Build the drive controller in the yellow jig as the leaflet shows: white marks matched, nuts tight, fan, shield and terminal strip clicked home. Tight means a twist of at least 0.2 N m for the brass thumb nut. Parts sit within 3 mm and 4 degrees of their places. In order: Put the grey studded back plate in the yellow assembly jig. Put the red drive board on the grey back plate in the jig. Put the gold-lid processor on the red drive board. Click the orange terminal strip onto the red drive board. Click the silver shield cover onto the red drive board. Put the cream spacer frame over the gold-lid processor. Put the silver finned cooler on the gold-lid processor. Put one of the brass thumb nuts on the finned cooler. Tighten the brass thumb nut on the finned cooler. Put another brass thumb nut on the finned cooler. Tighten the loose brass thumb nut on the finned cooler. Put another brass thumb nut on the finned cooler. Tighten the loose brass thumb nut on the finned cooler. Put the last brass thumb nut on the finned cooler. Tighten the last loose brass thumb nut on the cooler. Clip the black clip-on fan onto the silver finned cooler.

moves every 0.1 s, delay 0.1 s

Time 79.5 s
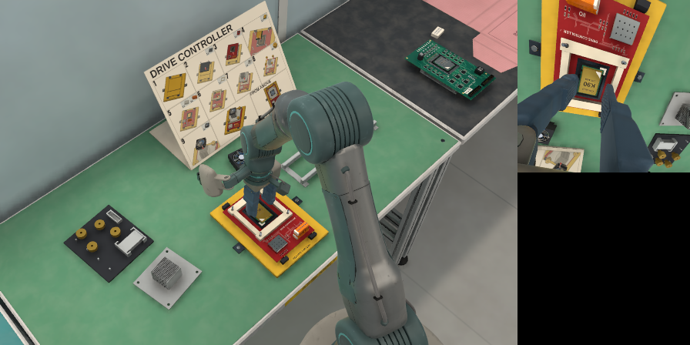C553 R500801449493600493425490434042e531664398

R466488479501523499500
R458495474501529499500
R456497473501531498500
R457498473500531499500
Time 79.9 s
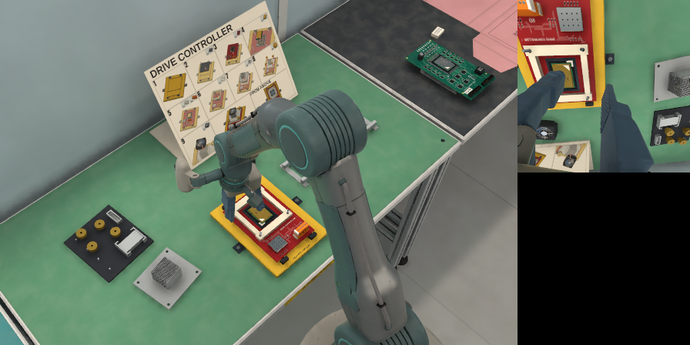C553 R483798439495600498405494468061e524662390

R457499473500531499500
R457498473500532499500
R457498472500532499500
R457498473500531499500
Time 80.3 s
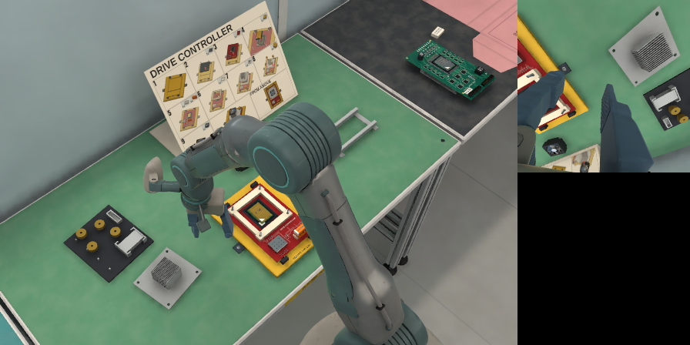C553 R465798428497600501401497515061e514663384

R459498474499530499500
R465499477499526499500
R472498482499521500500
R481498488499515500500
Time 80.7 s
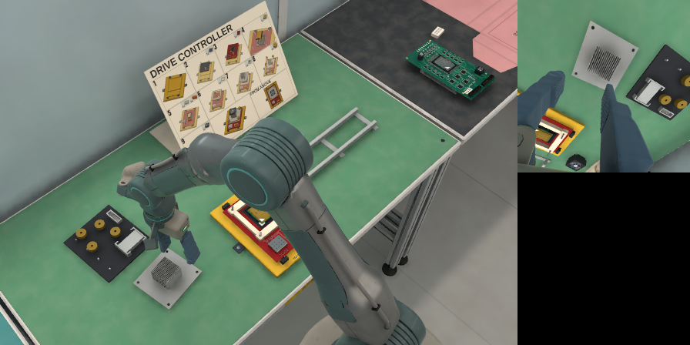C553 R449798418500600501414500552061e506666380

R489498492499509500500
R495499496
R500499499500501501500
hold
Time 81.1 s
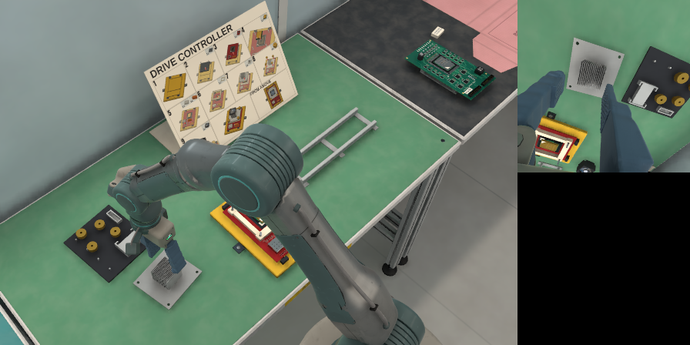C553 R446798416500600500419500559061e504667379

hold
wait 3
R502499501
hold
R502498500
